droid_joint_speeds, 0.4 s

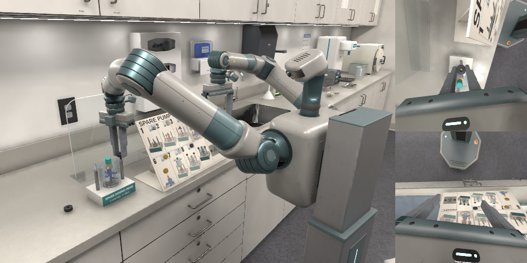R joints 116 6 -79 101 -62 98 -81, 435 79 235, 0 0 -100, 0 100 0, 128. L joints -21 134 11 98 130 -71 130, 534 491 159, 0 -1 -100, -90 -44 0, 27. Torso joints 635. Base. Camera -454 901 615, 73 -59 -34, -63 -78 0

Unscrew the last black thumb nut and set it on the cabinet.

[0.00, 0.00, 0.00, 0.00, 0.00, 0.00, 0.00, 0.00, 0.01, 0.01, -0.02, 0.00, 0.01, 0.01, 0.13, 0.86, 0.000, 0.000, 0.000, 0.000]
